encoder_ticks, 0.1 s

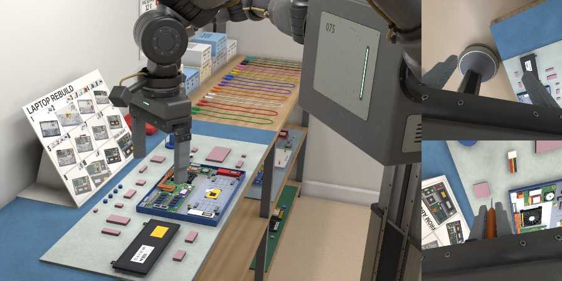R joints 75 89 -99 90 -66 0 35, 316 -667 133, -1 0 -100, -82 57 0, 14. L joints 132 6 -138 100 -42 35 -159, 531 123 371, 0 0 -100, 34 -94 0, 110. Torso joints 843. Base. Camera 742 981 766, -31 -88 -37, -95 31 4
2905,3059,918,3067,1293,2045,2447,14,3554,2119,481,3188,1565,2446,234,110,843,0,0,2048

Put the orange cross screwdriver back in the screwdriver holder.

2883,3083,921,2940,1306,2099,2225,0,3554,2118,481,3187,1565,2446,234,110,843,0,0,2048
